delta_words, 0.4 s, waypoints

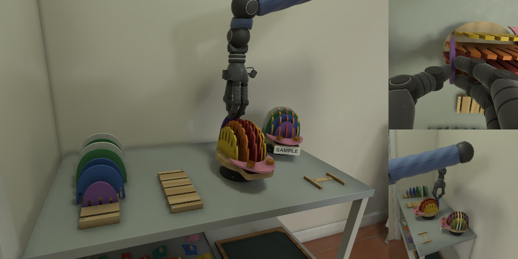R 153 212 842, 2 100 -7, 31 -7 -95, 0, tips 0 -12 176, 15 10 178, -15 11 177. Camera 1216, 2 32 95, 100 -5 0

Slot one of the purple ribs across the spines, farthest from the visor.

R left 1 down 10 tipaway 0 open 1t500499500i500501500m500501500
